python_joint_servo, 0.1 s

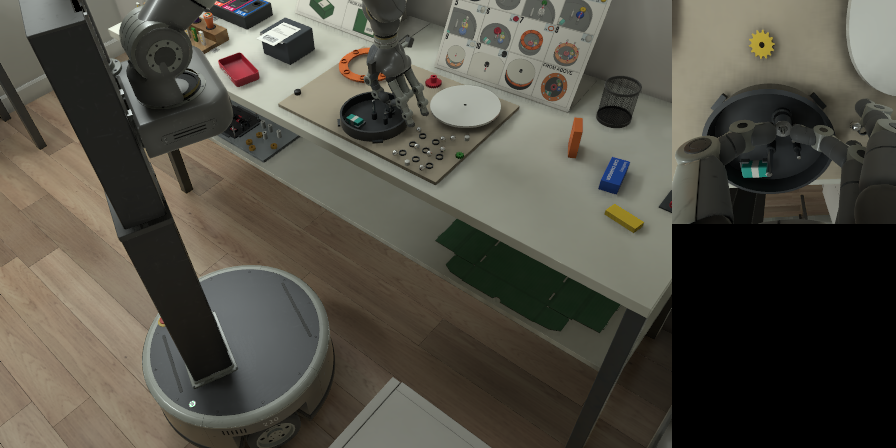R joints -3 49 4 102 -19 33 77, 604 48 889, 1 -3 -100, 33 -94 4, 15, tips 0 -21 158, 30 95 176, 0 17 161, -30 98 176. Torso joints 881. Base. Camera -29 -1152 1847, 24 65 -72, 90 -43 -9
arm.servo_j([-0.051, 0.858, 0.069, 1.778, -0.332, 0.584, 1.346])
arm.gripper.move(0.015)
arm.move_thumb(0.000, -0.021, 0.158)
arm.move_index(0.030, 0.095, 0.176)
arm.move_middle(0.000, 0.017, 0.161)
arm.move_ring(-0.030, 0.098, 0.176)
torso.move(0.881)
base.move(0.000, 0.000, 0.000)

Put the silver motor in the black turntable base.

arm.servo_j([-0.054, 0.919, 0.088, 1.658, -0.412, 0.786, 1.313])
arm.gripper.move(0.000)
arm.move_thumb(0.000, -0.014, 0.155)
arm.move_middle(0.000, 0.007, 0.156)
